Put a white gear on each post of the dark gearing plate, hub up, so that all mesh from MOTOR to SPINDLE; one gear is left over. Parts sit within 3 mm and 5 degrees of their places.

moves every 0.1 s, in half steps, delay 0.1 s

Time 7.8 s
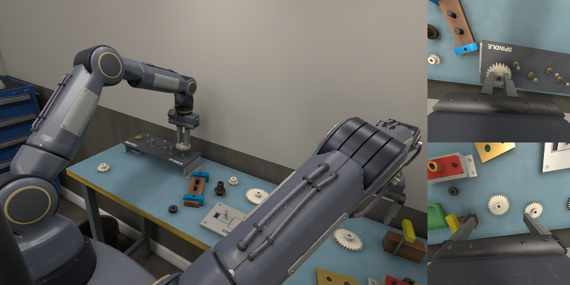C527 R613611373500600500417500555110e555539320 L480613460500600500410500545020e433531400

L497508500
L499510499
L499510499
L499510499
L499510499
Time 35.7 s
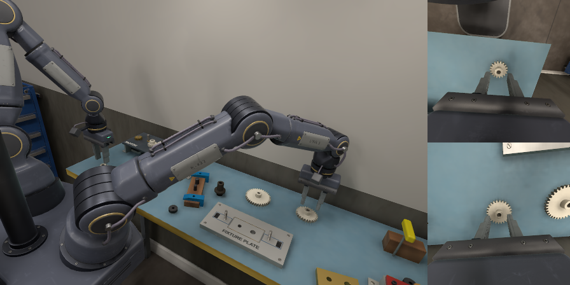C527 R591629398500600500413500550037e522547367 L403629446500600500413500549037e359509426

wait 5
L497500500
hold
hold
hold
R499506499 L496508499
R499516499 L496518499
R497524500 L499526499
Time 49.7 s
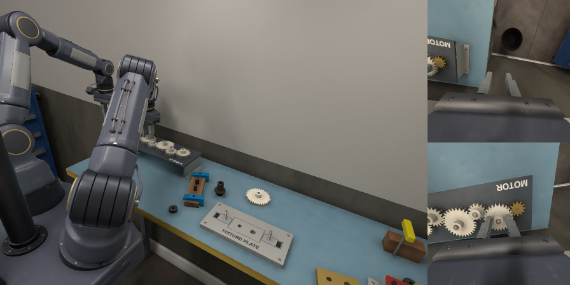C527 R438622486500600500417500556031e452537413 L389611506500600500409500541030e357518443

R503490497
R501476496
R499454496
R496436490500500500530
R491428483
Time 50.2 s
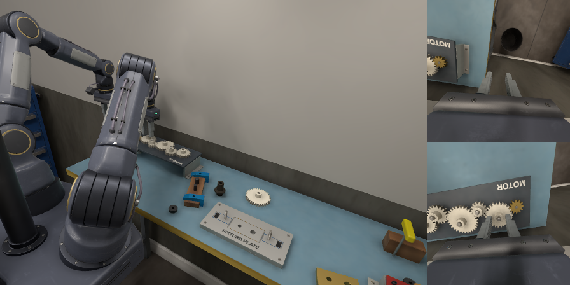C527 R438615486500600500417500556030e452534411 L389611506500600500409500541030e357518443

R490428479
R490440479
R491456480
R493472484
R496482490
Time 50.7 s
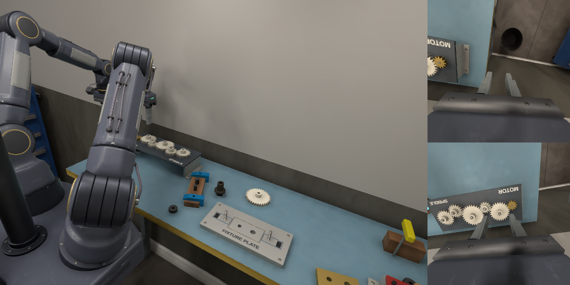C527 R435600481500600500417500556060e452527405 L389611506500600500409500541030e357518443

hold
hold
hold
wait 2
R504500496
hold
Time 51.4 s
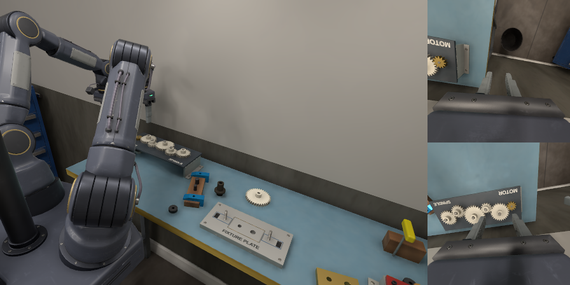C527 R435599481500600500417500556060e452527405 L389611506500600500409500541030e357518443

hold
R501498496
hold
hold
hold
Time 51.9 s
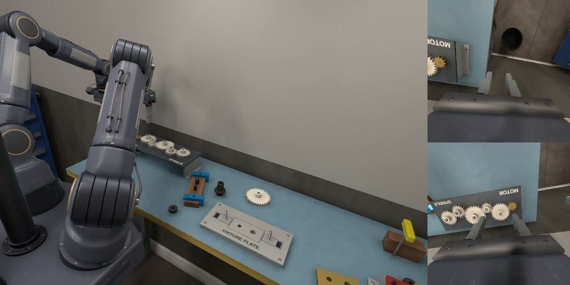C527 R436599480500600500417500556060e452527404 L389611506500600500409500541030e357518443

hold
hold
hold
hold
hold
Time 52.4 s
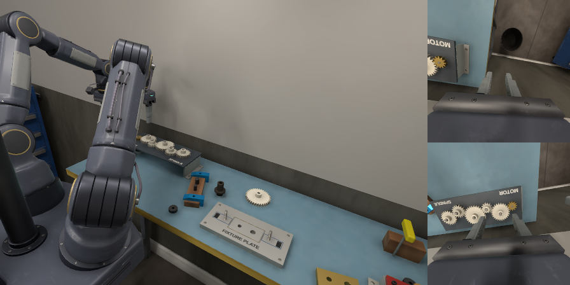C527 R436599480500600500417500556060e452527404 L389611506500600500409500541030e357518443

done
